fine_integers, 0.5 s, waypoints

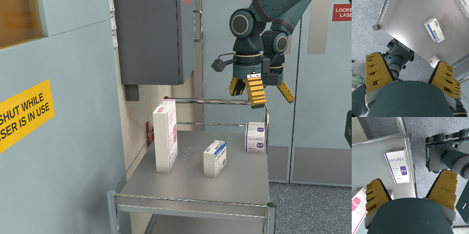R 423 -179 151, 1 0 -100, -100 0 -1, 86. L 497 105 243, -1 0 -100, 47 -88 0, 83. Camera 483 1037 541, 20 -92 -34, -98 -20 -4
42254,-17876,15131,-22195,22192,-68,8638,49674,10525,24343,-30450,-7630,96,8332

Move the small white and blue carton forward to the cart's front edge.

39896,-18901,16505,-22203,22225,-7,8639,54056,7120,19058,-28605,-12966,45,8293
